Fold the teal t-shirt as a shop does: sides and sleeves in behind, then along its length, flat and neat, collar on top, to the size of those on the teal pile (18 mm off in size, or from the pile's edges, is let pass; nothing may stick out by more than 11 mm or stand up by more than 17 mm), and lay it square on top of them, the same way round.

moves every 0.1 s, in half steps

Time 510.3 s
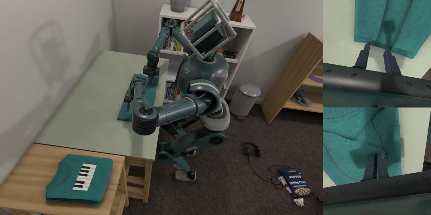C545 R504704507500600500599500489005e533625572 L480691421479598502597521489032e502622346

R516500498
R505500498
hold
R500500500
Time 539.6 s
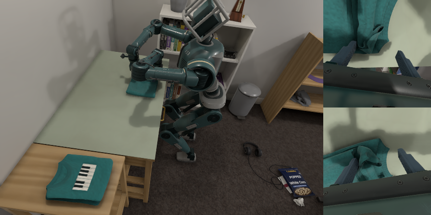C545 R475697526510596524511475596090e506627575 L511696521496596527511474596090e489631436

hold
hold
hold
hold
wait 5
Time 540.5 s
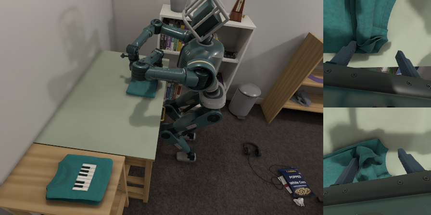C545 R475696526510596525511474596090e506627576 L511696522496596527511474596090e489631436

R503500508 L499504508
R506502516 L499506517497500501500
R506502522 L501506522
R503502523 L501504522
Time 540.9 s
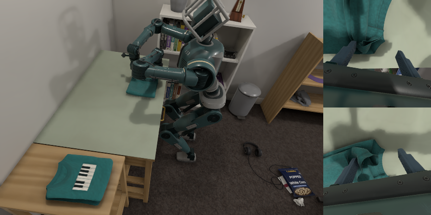C545 R476697529510596524511475596090e507627579 L511697525496597526511475596090e489631440

R503502523 L501502522
R503504523 L503502523e500496520
R503504523e505496513 L503504523
R503504523 L503504523
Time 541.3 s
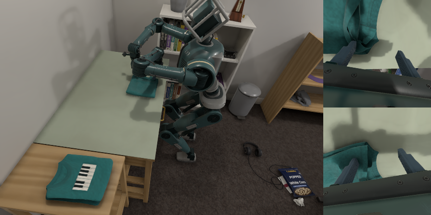C545 R477697534510596525511474596090e508626583 L511698530496597526511475596090e490631445

R501504522 L502504525
R501508522 L503506523
R501506522 L502504520
R503504519 L501502518
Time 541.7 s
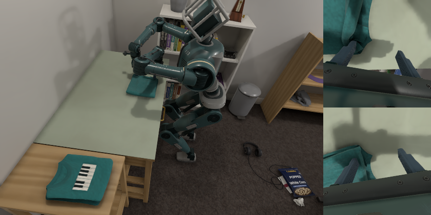C545 R477699538510596524511475596090e510626587 L512698534496597526511475596090e490632450

R502502512 L500500511
L500500504
hold
hold
R501496503 L500494504
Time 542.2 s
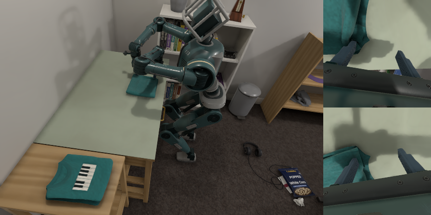C545 R477699540510596524511474596090e511626588 L512698536496597526511475596090e490632451

R500490504 L499488506502498501500
R499484506502500501500 L497484507
R496480505 L496484505
R488476503 L491482496501500498500
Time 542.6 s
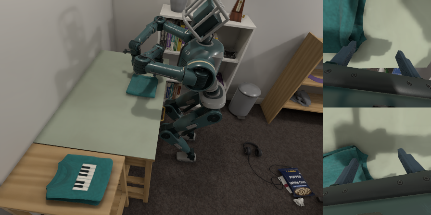C545 R477695541510596525511474596090e511625588 L511695537496596526511474596090e490631452

R480474502 L487482486
R473470497 L481482474
R467470495 L479484469
R467472496 L479486467
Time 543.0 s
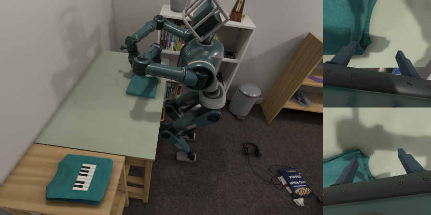C545 R470689541510596525511474596090e510623586 L507691532496596527510474596090e490630446

R471478496 L482490471
R484486497 L488494482
hold
hold
hold
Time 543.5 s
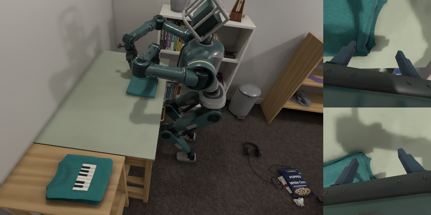C545 R467687540510596525511474596090e509622584 L505690528496596527511474596090e489629441

R505506485496498500492 L500504491495500502492
R509512469489498500500 L502506481490500502500
R514518458487500501492 L505508474487500501500
R513520455484502502492 L504510471484500502492
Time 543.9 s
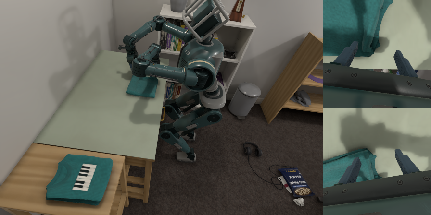C545 R469689535509598519511480597078e509623583 L505691525495598521511480597082e490628441

R516522453484500502492 L504512471482500501500e502484510
R515522456484500502492 L503512473482500501492
R514524462484500502492 L502514479484500502500
R510524472486500503492e500510504 L503516484486500503492
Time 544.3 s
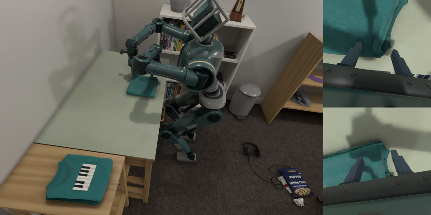C545 R472694526508599508511491599062e509627583 L506694519494599509511492599066e490626443

R507522483488500502492 L501518492490500502500
R505520493491500500492 L502518496493500501492
R504520502494500499492 L500518500494500499500
R502518505496500500492 L500518504496500500492
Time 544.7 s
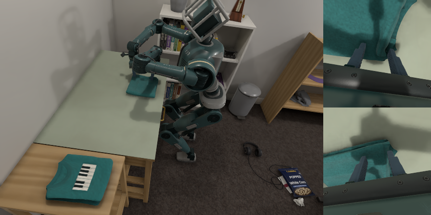C545 R473698523507600501511498599046e509630585 L506698518493600502511499599050e490627446

R501514507497500501492 L499516506
R501514507497500501492 L499514506498500499492
R501514507498500499492 L501514507
R499516506500500500492 L500514509500500500492
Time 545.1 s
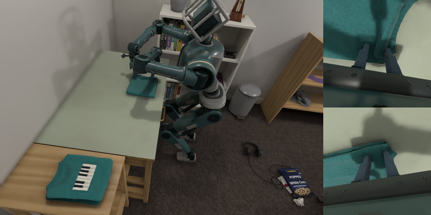C545 R474701525507600499511500599030e510631587 L506701520493600501511500599035e490629449

R499516506500500500492 L500512509
R500514504500500500492 L500510509500500500492
R501508503500500500492
R500502500500500500492 L499502502500500500492
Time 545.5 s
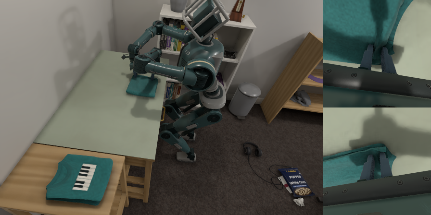C545 R474704526507600499511500599014e510633588 L506703521493600501511500599019e490630451

R500500500500500500494
R500500500500500500496 L500500500500500500495
hold
hold
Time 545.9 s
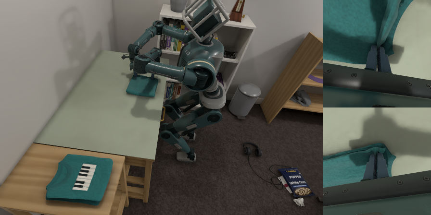C545 R474704526507600499511500599005e510633588 L506703521493600501511500599004e490630451

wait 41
R502498501 L503498499
R504496500 L504496500
R504496500 L504496500
R504498500 L504500500
